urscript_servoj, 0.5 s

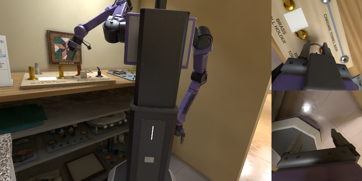R joints 39 23 40 63 -147 -25 118, 199 -241 421, 0 0 -100, 0 -100 0, 94. L joints 135 -12 -66 133 76 -35 -4, 247 577 1000, -3 41 -91, 100 7 0, 43. Torso joints 761. Base. Camera -769 92 1082, 96 0 -27, 2 -100 7
servoj([0.6752, 0.3938, 0.6903, 1.0981, -2.5671, -0.4447, 2.0579]) # right
rq_move(0) # right
servoj([2.3476, -0.2118, -1.1521, 2.3196, 1.3312, -0.6175, -0.0612]) # left
rq_move(139) # left
set_torso([0.761])
set_base([0.000, 0.000, 0.0000])

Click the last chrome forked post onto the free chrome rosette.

servoj([0.6749, 0.3934, 0.6902, 1.0973, -2.5669, -0.4441, 2.0577]) # right
servoj([2.3334, -0.2855, -1.1107, 2.3254, 1.3203, -0.6478, 0.0430]) # left
set_base([0.000, 0.000, -0.0003])
